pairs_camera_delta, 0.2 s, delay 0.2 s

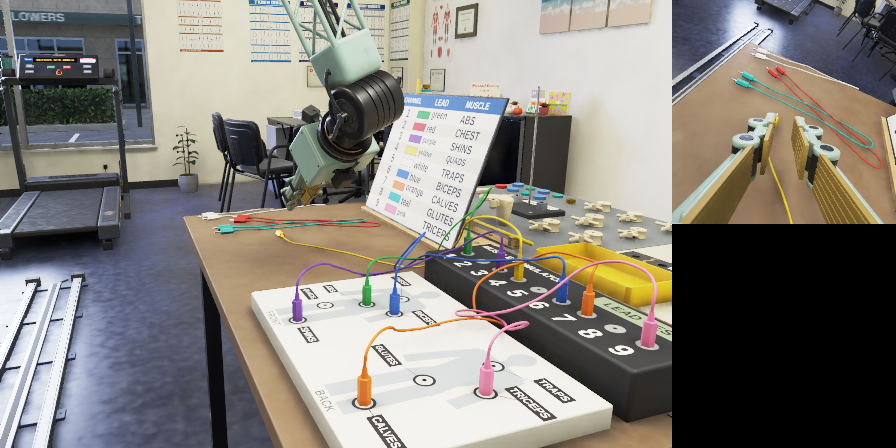R -75 -55 1128, -36 36 86, 83 -31 47, 24. Base. Camera 1117, 0 -97 -25

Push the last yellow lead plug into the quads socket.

position x=-34 y=+14 z=+54 rotation rx=+4.1 ry=+5.5 rz=+14.3 | base forward=+0 left=+0 turn_left=+0.0
